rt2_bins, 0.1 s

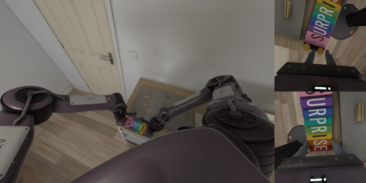R 276 -188 15, 18 16 -97, 68 -74 0, 79. L 392 -49 72, 0 1 -100, -84 54 0, 35. Base. Head -26 52. Camera 124 -36 755, 56 -27 -79, -44 -90 0

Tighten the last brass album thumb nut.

0 128 128 128 128 128 128 77 129 126 130 128 129 168 175 128 128 128 128 128
